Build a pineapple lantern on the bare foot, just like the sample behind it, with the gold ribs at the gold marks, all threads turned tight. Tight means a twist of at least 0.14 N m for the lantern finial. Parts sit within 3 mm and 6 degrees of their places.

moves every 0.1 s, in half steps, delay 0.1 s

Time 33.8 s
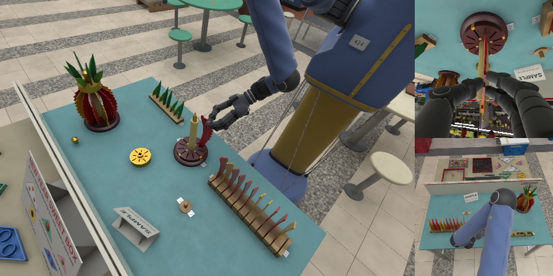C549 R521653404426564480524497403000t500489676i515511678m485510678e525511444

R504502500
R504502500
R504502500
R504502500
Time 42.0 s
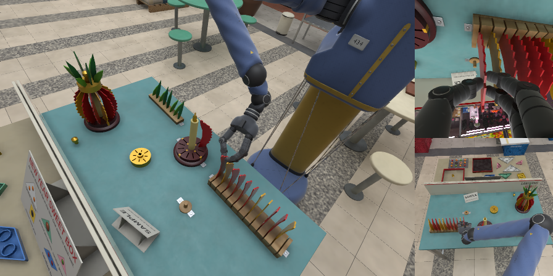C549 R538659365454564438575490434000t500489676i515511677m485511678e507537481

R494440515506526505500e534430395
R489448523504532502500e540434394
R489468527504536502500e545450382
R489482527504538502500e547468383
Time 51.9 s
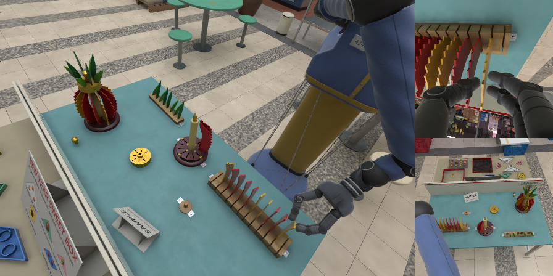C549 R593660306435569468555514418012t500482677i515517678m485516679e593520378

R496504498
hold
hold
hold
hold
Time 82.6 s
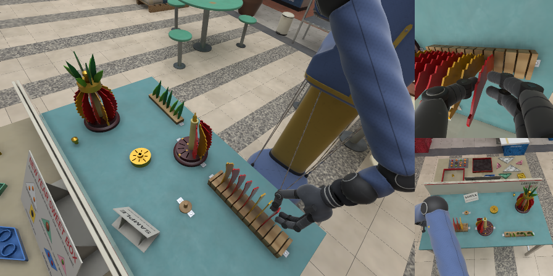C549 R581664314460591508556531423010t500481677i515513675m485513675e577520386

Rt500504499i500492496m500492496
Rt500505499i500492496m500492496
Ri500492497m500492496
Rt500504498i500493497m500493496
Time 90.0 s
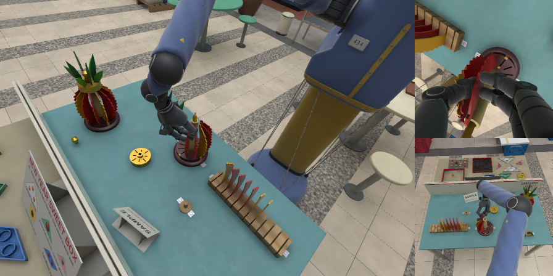C549 R495657385540591512413533538000t500480677i515501671m485501670e515521460

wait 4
R504496500
hold
hold
R504502500
R504510500
R504514500
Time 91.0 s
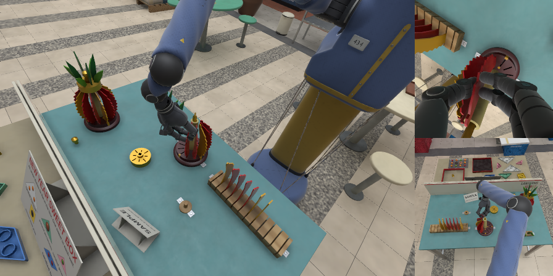C549 R495658385540591512413532538000t500480677i515501671m485501670e515522460

R504512500
R506508501
R506504501500500502500
R504500500
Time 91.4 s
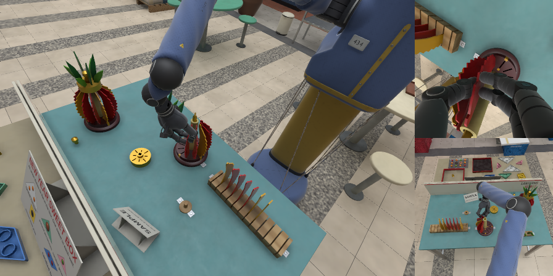C549 R496661385539591513413532538000t500480677i515501671m485501670e515524460

hold
hold
Rt500494500i500505503m500505503
Rt500495499i500506503m500506503
Ri500507504m500507504
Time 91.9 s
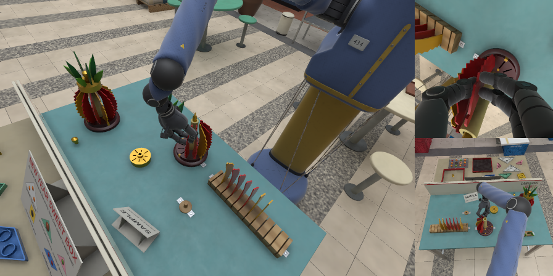C549 R496661385539591512413532538000t500479677i515501671m485501670e515524460

Rt500497500
Rt500499501i500501502m500500502
Rt500500501i500499501
Rt500501500
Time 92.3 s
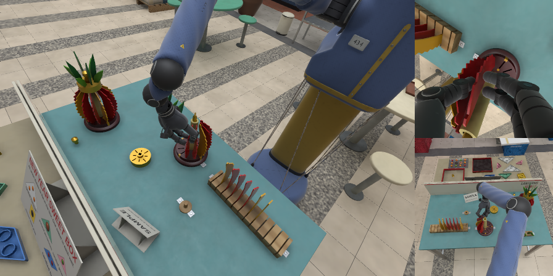C549 R496661385539591512413532538011t500474677i515508675m485507675e515524460

hold
Rt500501500
hold
hold
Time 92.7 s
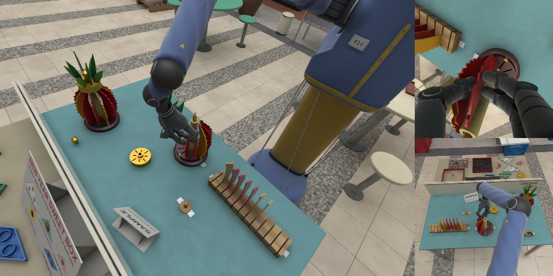C549 R496661385539591512413532538009t500475677i515507675m485506675e515524460

hold
R500476496i500516503m500516503
R499454490
R499436488
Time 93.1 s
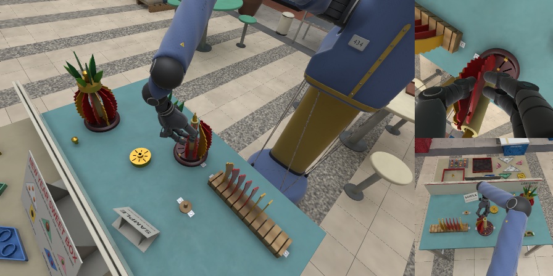C549 R495658385539591512413532538015t500476677i515513677m485513676e515523460

R503428490500502500500m500506501
R513410487500514500500
R528406483500530500500
R543434475502550500500
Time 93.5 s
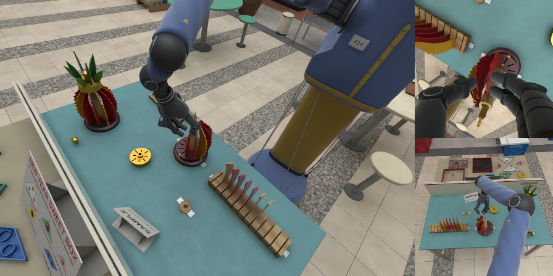C549 R498640381540592508418532547024t500476677i515522678m485522678e516512466

R554472468502566500500
R559494462500574498500
R559496460498574498500
R565498461498574500500
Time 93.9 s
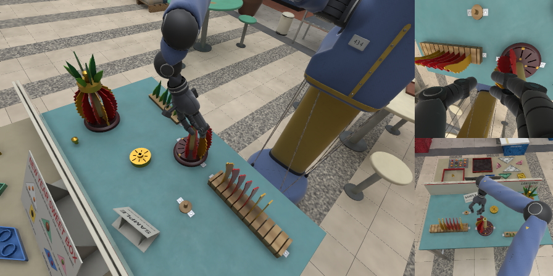C549 R507636374539592491446531578024t500476677i515522678m485522678e511518480

R567496459498576500500e477570576
R567494457498578500500
R567498459498578500500
R567498457496578500500
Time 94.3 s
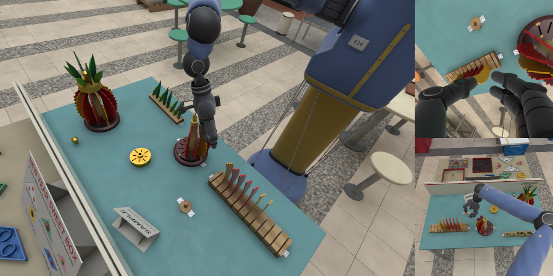C549 R522636364526592470501530595024t500476677i515522678m485522678e506532497

R567500459496578500500
R565498459498576500500e498516482
R567500459498572500500e503506452
R565498459498572500500e505502438
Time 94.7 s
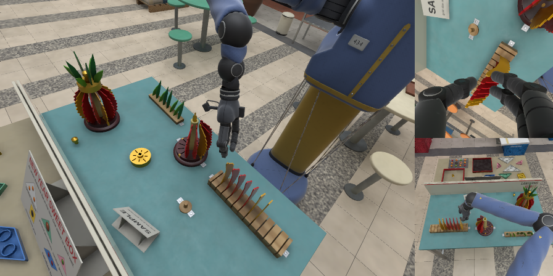C549 R533636356508591460546532583024t500476677i515522678m485522678e506536495

R563498461500570500500e511496417
R561496460500568500500e517490401
R561498460500568500500e525488388
R561498459500568500500e534484373
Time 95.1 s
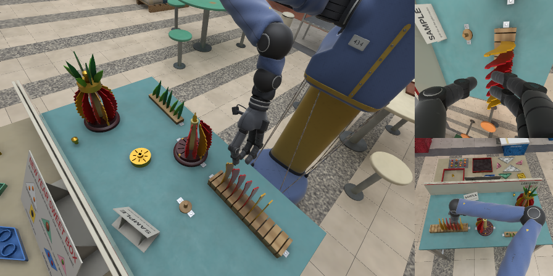C549 R546636346486591462584531544024t500476677i515522678m485522678e510533472

R559500460502568500500e548482358
R559498458502570500500e559480354
R559498458502568502500e566484356
R557496460502566502500e574488361
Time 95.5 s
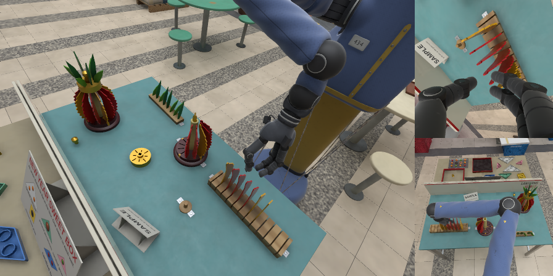C549 R558636338470591473595531498024t500476677i515522678m485522678e521529443

R557498460502568502500e583478366
R555498460502568500500e599454372
R555498460502568500500e612440378
R557498460502568502500e617444386
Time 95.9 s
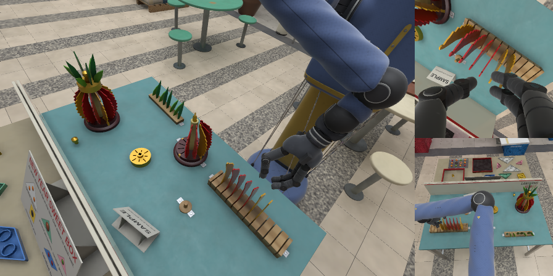C549 R568637330462592488586531458024t500476677i515522678m485522678e535524422

R555508462502564500500e616458398
R544540469502552500500e606476413
R529568477500538500500e592488430
R512574485500520500500e570494449
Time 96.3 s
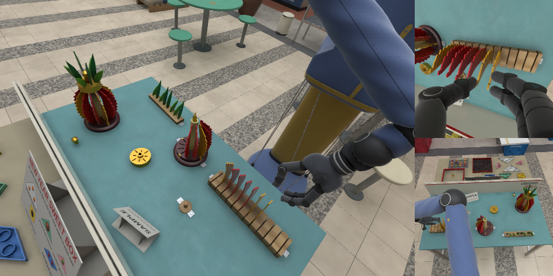C549 R578645323460591508558532425024t500476677i515522678m485522678e564513397

R501558492e548496467
R498530500e522496486
hold
R504498502
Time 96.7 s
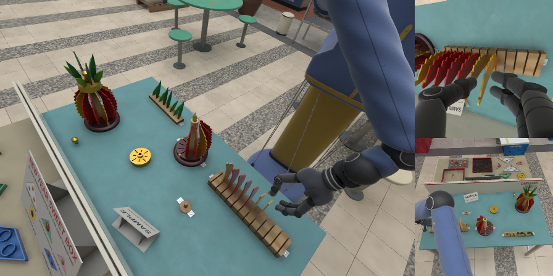C549 R577653321460591509556532424024t500476677i515522678m485522678e571512392

hold
hold
R502500498t500502500i500499500m500499500
R498514498
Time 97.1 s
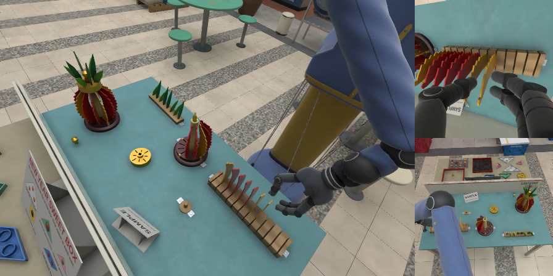C549 R578653321460591508556532424024t500476677i515522678m485522678e571511393

R494530495
R494536495i500499500
R495532493
R498528496
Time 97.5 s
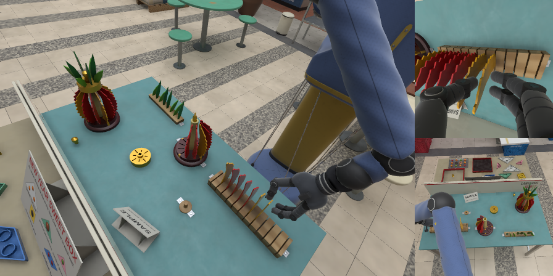C549 R576660320460591509556532424021t500478677i515521678m485521678e570517391

R500522496
R500512496
hold
hold
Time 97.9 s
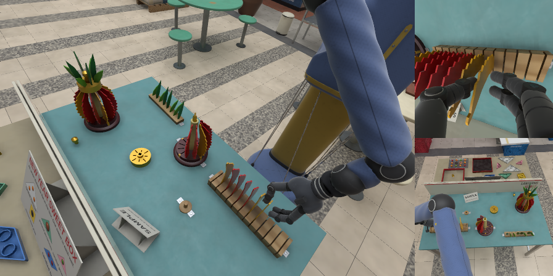C549 R575664319460591508556532424021t500478677i515521678m485521678e570520390

hold
Rt500504500i500491497m500491497
hold
Ri500491497m500491497
Rt500503500i500491497m500491497
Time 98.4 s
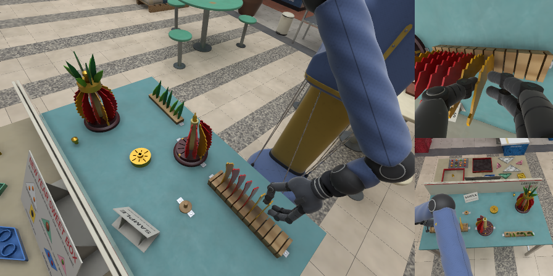C549 R575664320460591508556532424010t500481677i515513676m485513675e570520390

Rt500504499i500492496m500492496
Rt500505498i500492496m500492496
Rt500505498i500492496m500492496
Rt500505498i500493497m500493498
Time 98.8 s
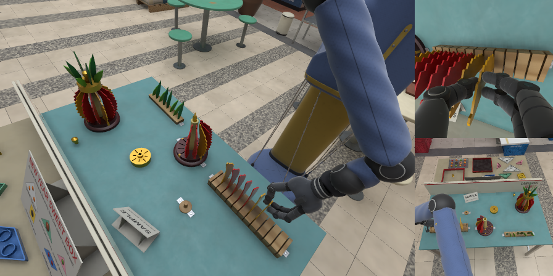C549 R575664320460591508556532424000t500482677i515505672m485505672e570520390

Rt500504498i500492496m500493497
Rt500505497m500492496
Ri500492496m500492496
Ri500492496m500492496
R504494500t500508497i500492495m500492495
R504486500t500509498e504492500
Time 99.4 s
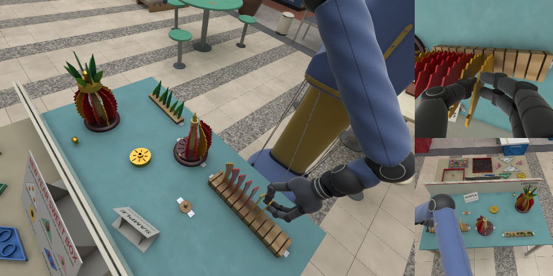C549 R575664319460591508557532424000t500480676i515502671m485502671e570520390

R502474500e504484502
R502460500e501478506
R502444500e501470510
R502424500e502456514
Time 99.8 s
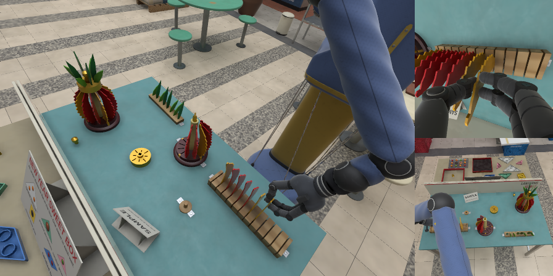C549 R575659319460591508557531424000t500480677i515501670m485501670e571516391

R502404500e504442521
R504384500e505432525
R502372498e507428529
R502368500e513426530
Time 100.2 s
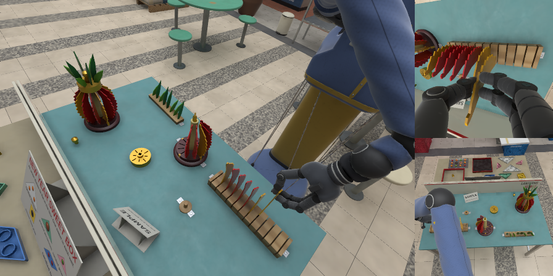C549 R576640319460591508557531424000t500480677i515501670m485501670e571503396

R502372502502500500500e515428532
R491374509502490500500e505426545
R478384520502476500500e487426563
R453424539500452500500e452436587
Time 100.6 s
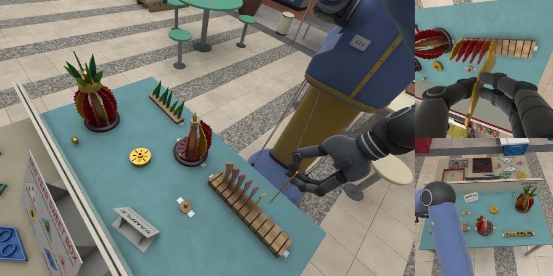C549 R574610321460591506561531427000t500480677i515501670m485501670e571481409

R433466557500432500500e419452612
R424492564500424500500e404472624
R424496564500424500500e401484634
R429498560500426500500e414484637
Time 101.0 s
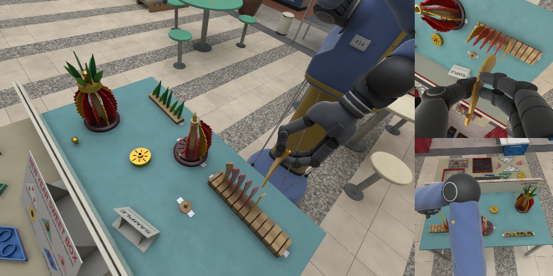C549 R562603330461591489585532458000t500480677i515501670m485501670e558473428

R435498557500428500500e422490638
R435496557500428500500e418508644
R431496557500428498500e413526649
R429498557500428498500e421536648
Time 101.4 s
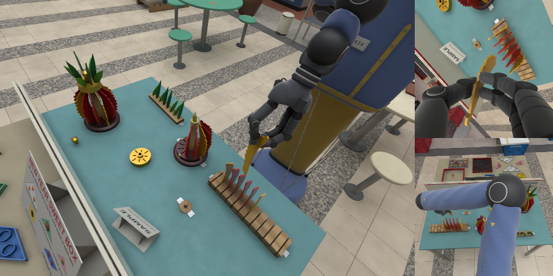C549 R545603344473591469593532515000t500480677i515501670m485501670e537472465

R427498556498428498500e432542641
R429498557498426500500e443544631
R430496555498428500500e458542610
R430496553500428500500e468538589
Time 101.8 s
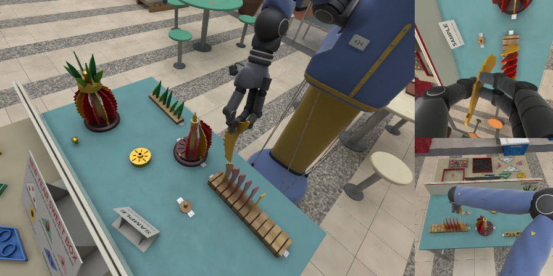C549 R531603354491591460577532556000t500480677i515501670m485501670e528478487

R428496552500426500500e476532568
R426498554500424500500e485522545
R428498554500426500500e494512519
R428496552500428500500e494512499
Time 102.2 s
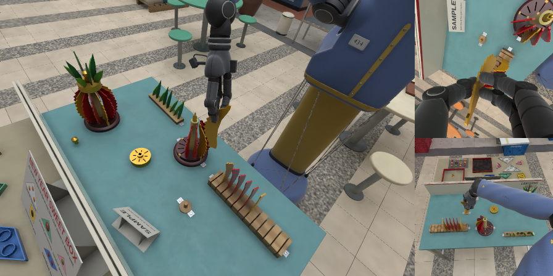C549 R515603366513591461537532587000t500480677i515501670m485501670e523483502

R432496549500432500500e490518483
R434496547500434500500e485524468
R441500544500438500500e487526454
R445504540502442500500e491524441
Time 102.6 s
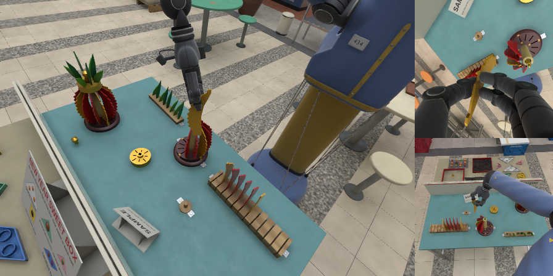C549 R499603379532591473484533593000t500480677i515501670m485501670e521487499

R450506537502444500500e494524429
R456522531502450502500e490534426
R469560525502462502500e477562435
R480596518502474500500e465590450
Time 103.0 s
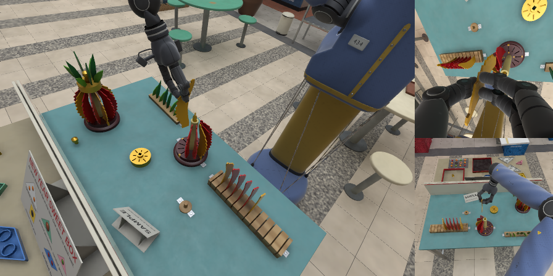C549 R488607386540591486450534580000t500480677i515501670m485501670e518494489

R493614509e459610471
R502614502e459618487
R506608503502500502500e464618498
R509600505e474598499
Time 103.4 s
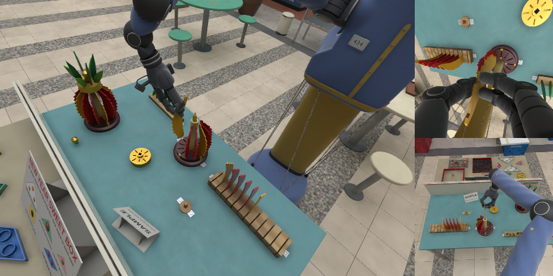C549 R486628388541591491444533576000t500480677i515501670m485501670e512511486

R517588510e482576502
R521570510e485566510
R519558514e486564515
R517546512e491548511
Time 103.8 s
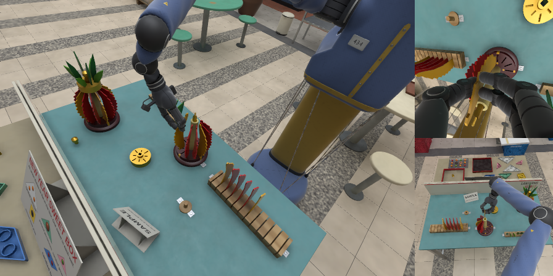C549 R488649390541591491444532576000t500480677i515501670m485501670e507531490

R509522507e496524504
Re501504492
hold
hold
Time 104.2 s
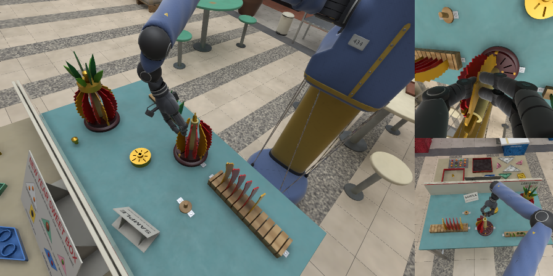C549 R489654391541591491444533576000t500480677i515501670m485501670e506533491

hold
hold
hold
R504500500
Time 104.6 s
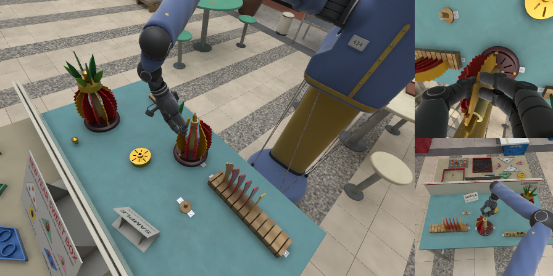C549 R489654391541591491444533576000t500480677i515501670m485501670e507533491

R504504498
R504504498
R504502500
R504500500
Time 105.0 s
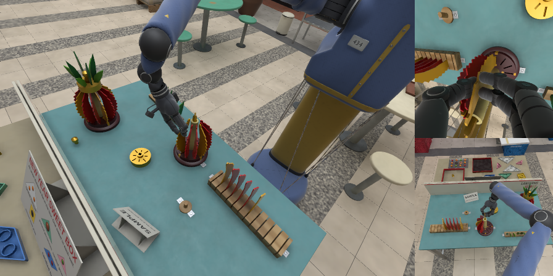C549 R490655391541591491444533576000t500480677i515501670m485501670e506533490

R502502500
R502502500
R504502500
R504500500
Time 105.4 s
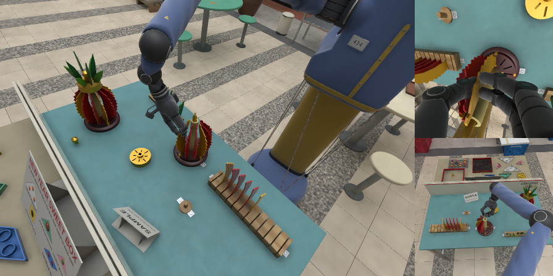C549 R489657391541591491444533576000t500480677i515501670m485501670e506534490

R504500500
R504500500
hold
hold
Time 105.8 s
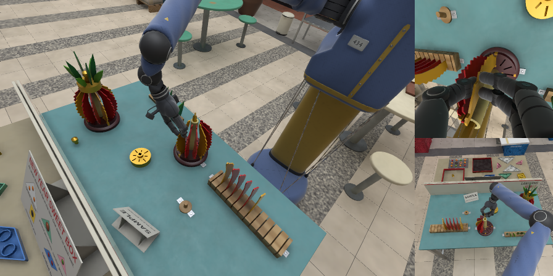C549 R490657391541591491444533576000t500480677i515501670m485501670e506535490

hold
R502502500
R504510500
R504512500
R504510500
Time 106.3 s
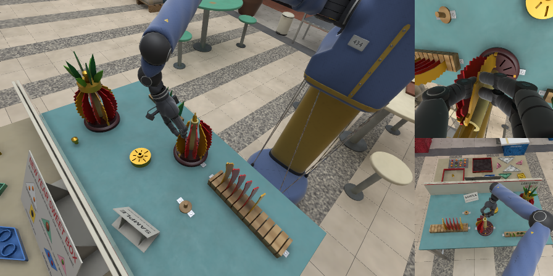C549 R490659391541591491444533576000t500480677i515501670m485501670e506535490

R504508500
R506508501
hold
R504498502498500502500
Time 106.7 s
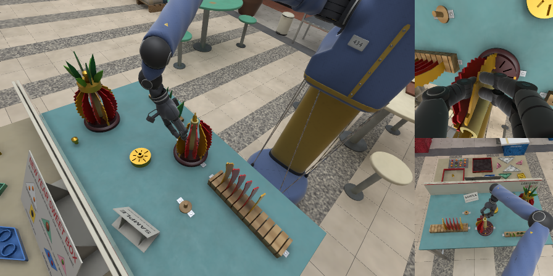C549 R490661391541591491444533576000t500480677i515501670m485501670e506537489

hold
R502498500
Rt500494500i500505503m500505503
Rt500495499i500507504m500507504
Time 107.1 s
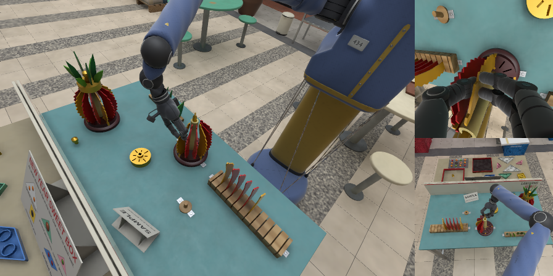C549 R490661391540591490444533576000t500480677i515500669m485500669e506537490

Ri500508504m500508504
Rt500495499i500505503m500505503
Rt500499500i500500502m500500502
Rt500501500m500498501
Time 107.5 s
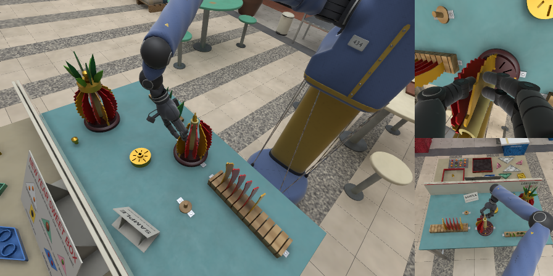C549 R490662391540591490444533576011t500475676i515507673m485508673e506537490

R504496500i500498501m500498501
hold
Rt500501500
hold
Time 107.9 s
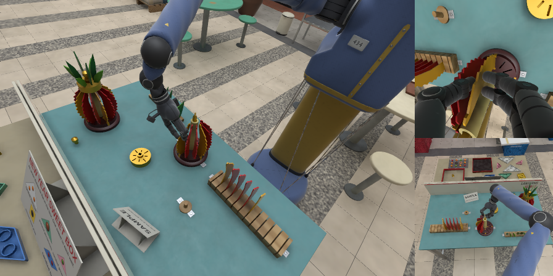C549 R490662391540591490444533576009t500475676i515506675m485506675e506537490

hold
hold
hold
R498476496i500516503m500516503
